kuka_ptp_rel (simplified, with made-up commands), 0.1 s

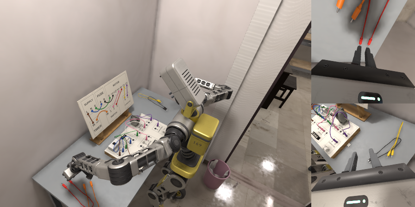R joints 101 121 -106 117 125 -60 -66, 306 -401 1018, 48 57 -66, 77 -64 0, 36. L joints -50 109 19 89 90 -40 -170, 465 516 920, 35 12 -93, 9 98 16, 13. Torso joints 452. Base. Camera -110 828 1960, 31 -71 -63, -86 -49 12

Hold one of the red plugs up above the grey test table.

L: PTP_REL {A1 -3.61, A2 1.30, A3 0.45, A4 -1.22, A5 0.29, A6 2.89, A7 0.74}
